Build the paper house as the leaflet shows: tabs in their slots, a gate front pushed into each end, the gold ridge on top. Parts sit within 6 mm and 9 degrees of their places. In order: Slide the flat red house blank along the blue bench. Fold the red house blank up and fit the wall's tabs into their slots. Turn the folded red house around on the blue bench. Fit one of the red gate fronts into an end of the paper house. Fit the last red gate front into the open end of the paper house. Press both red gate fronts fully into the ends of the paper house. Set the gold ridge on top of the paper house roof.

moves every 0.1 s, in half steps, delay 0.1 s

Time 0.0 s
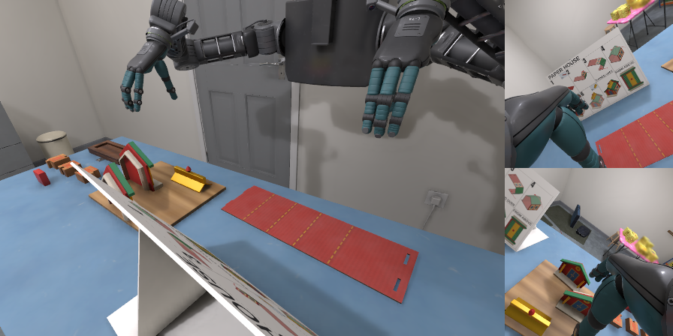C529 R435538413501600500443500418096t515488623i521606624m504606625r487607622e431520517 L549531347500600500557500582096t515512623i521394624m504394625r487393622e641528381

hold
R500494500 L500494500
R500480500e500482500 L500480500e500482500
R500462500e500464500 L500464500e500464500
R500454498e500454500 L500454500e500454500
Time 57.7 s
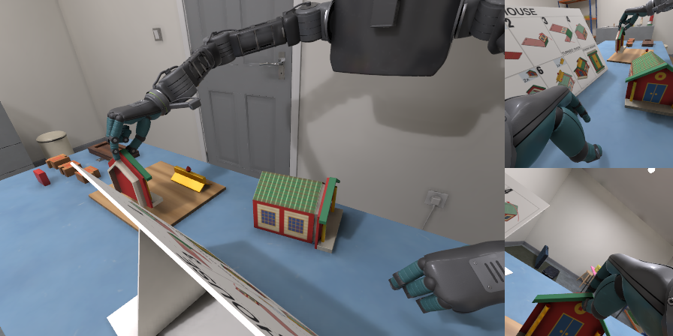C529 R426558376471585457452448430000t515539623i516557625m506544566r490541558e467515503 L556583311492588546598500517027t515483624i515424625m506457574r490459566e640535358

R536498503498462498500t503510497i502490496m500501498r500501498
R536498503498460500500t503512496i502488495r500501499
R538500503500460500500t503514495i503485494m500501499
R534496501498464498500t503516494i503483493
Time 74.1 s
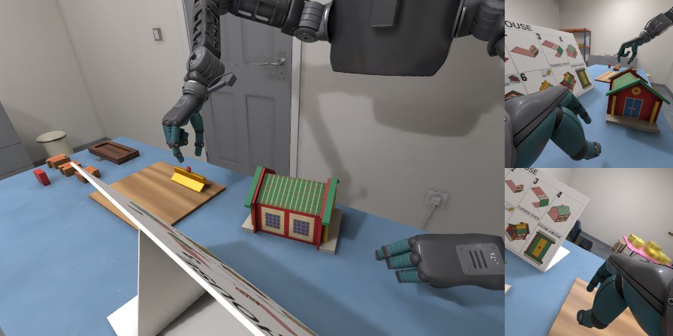C529 R457565392502599489441492420021t515522624i515573626m506543574r490540566e470475498 L554582320480580557598515514021t515478624i516427626m506457574r490460566e644540361

R471560561520498502500e483560540 L509492461486496479500
R469564541e486562529 L507492465486496481500
R474548522e492548519 L504492474489496485500
R485526509e495530512 L503496486
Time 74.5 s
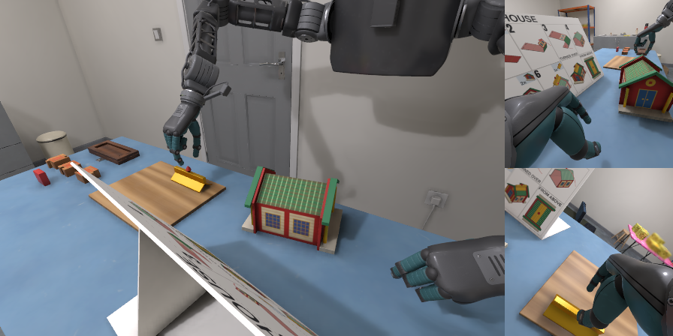C529 R451577403501600501442501419021t515522624i515573626m506543574r490540566e467487504 L556581312490587548599502516021t515478624i516427626m506457574r490460566e642535358

Re498510504
L498500500
hold
hold
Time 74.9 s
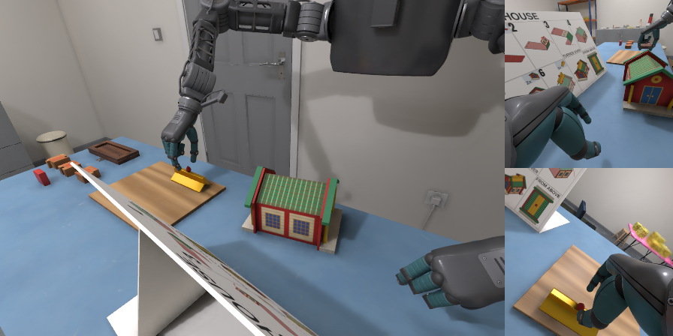C529 R449579404501600501442501419021t515522624i515573626m506543574r490540566e466488505 L556580310492588547599500517021t515478624i516427626m506457574r490460566e641534358

R500512504500502500500t500503501i500495500
R501522508t500504501i500494500e498516502
R501532508t500504500i500494500e497532508
R500534506500502500500t500506500i500494500e497536506
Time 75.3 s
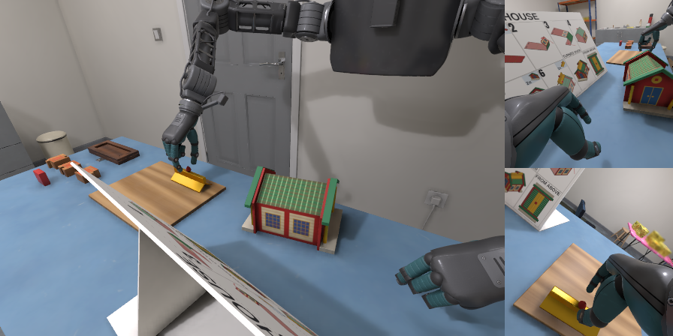C529 R450581405501600501441501419017t515524625i515568626m506543574r490540566e466492506 L556580310492588547599500517021t515478624i516427626m506457574r490460566e641534358

R500532504t500506500i500494500e498528502
R500526500t500505500i500494500e500518496
R500518500t500505500i501493500e500516500 Le502496496
R500508500t500506500i501493500e498516504
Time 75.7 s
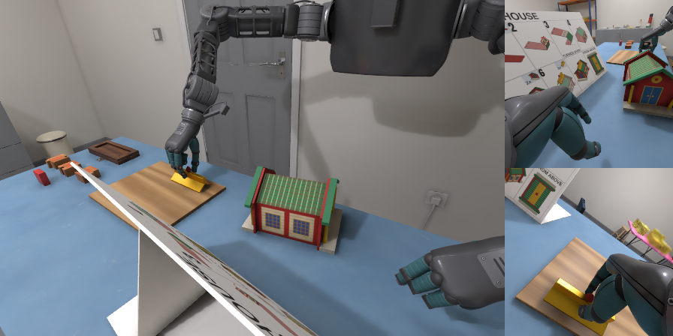C529 R450588405501600501441501420007t515530625i515562626m506543574r490540566e466497505 L556580311492588547599500517021t515478624i516427626m506457574r490460566e642535358

R498504500t500506500i501493500e500508504
Rt500506499i501493499
Rt500505498i500494498
Rt501511496i502489495m500500498r500500497
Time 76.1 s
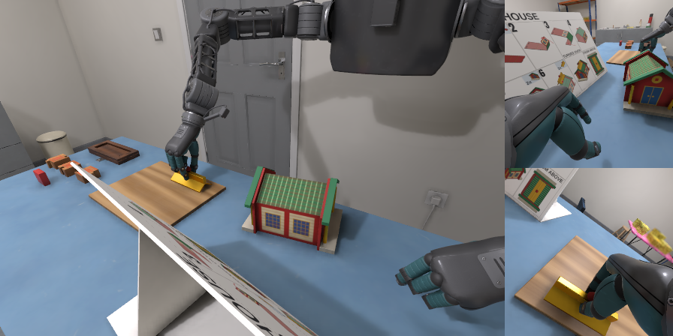C529 R449589405501600501440501420001t515534625i516557627m506543574r490540566e466498506 L556580311492588547599500517021t515478624i516427626m506457574r490460566e642534358

Rt502517494i503484493m500500497
Rm500500497
Ri502484494m500500497r500500497
Rm500500497
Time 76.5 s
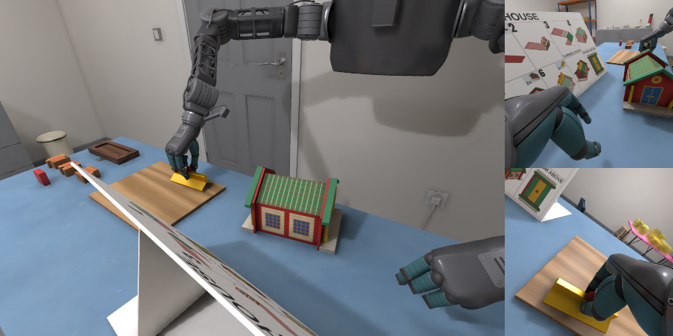C529 R449589405501600501440501420000t515535624i518556626m506543571r490540563e466498506 L556580310492588547599500517021t515478624i516427626m506457574r490460566e642534358

Rm500500497r500500497
Rm500500497r500501497
R500494500
R500470500m500500497r500501497e501498514
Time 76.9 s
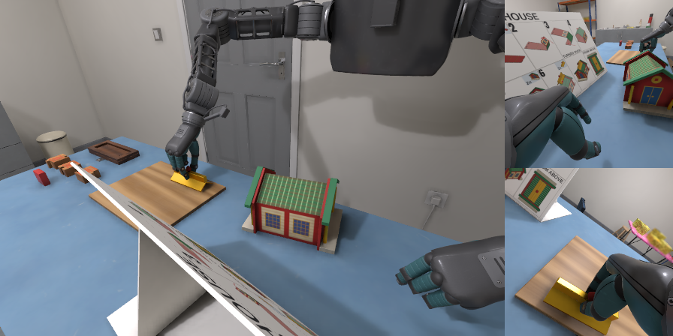C529 R449589405501600501440501420000t515534624i516556626m506544567r490541559e466498506 L556580310492588547599500517021t515478624i516427626m506457574r490460566e642534358

R500442500e502494524
R502416500500498500500m500500497r500501498
R510402495500496500500
R529402482498494500500
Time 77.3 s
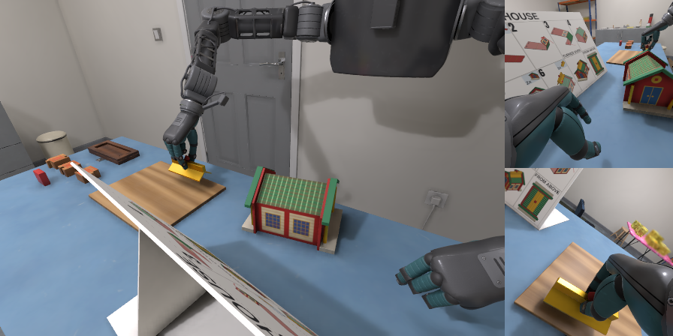C529 R450575405501600500441501419000t515534624i516556626m506544565r490542557e466495512 L556580311492588547599500517021t515478624i516427626m506457574r490460566e642534358

R552416468498492500500m500501499r500501499
R569430456500492500500
R576442450500494500500e499470460
R582458447500494500500e500472450
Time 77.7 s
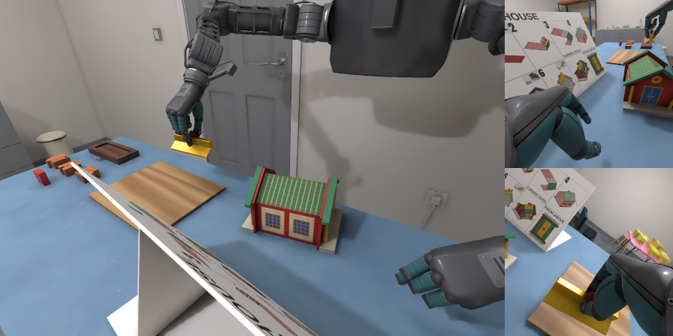C529 R461558398501600500446500416001t515534624i516556626m506545563r490543556e466490507 L556580311492588547599500517021t515478624i516427626m506457574r490460566e642534358

R586470445498492500500e503476440
R592482444498492500500e506482431
R594486442498492500500e508484429
R592492442500492500500e512486425
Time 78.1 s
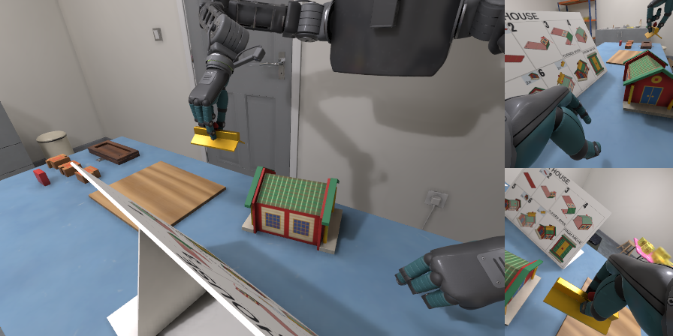C529 R480552387500600498450499413001t515534624i516556626m506545563r490543556e468485493 L556580311492588547599500517021t515478624i516427626m506457574r490460566e642534358

R590496442500492498500e517486420
R590500442498494498500
R592504442498494500500
R590514442498494500500
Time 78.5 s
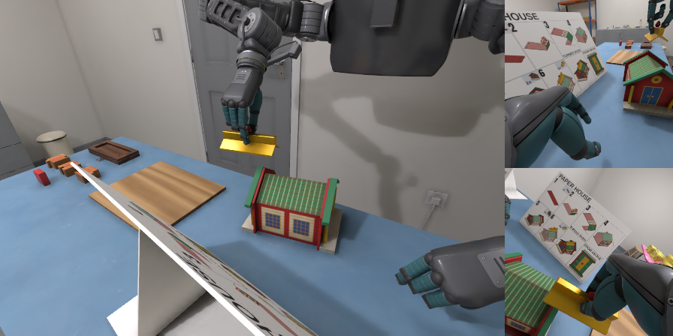C529 R499552374501600498454499411001t515534624i516556626m506545563r490543556e472484476 L556580311492588547599500517021t515478624i516427626m506457574r490460566e642534358

R584522445498494500500e535504417
R571524456
R553518467
R529512484
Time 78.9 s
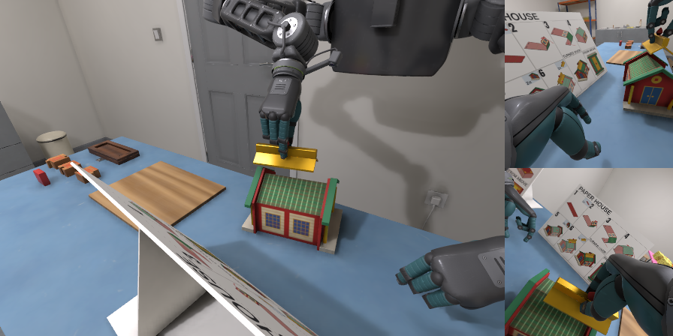C529 R515556364501600497457498410001t515534624i516556626m506545563r490543556e478485462 L557580310492588547599500517021t515478624i516427626m506457574r490460566e642534358

R509504493
hold
hold
R498508502500502504500
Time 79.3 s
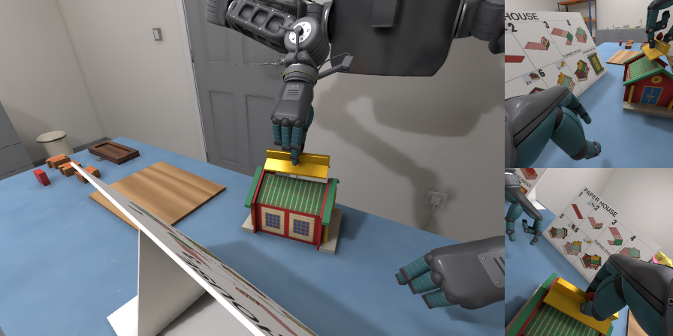C529 R518557362501600497457498410001t515534624i516556626m506545563r490543556e479486461 L556580311492588547599500517021t515478624i516427626m506457574r490460566e642534358

R498516504501504508500
R498522504
R500524502
R500524500500500502500
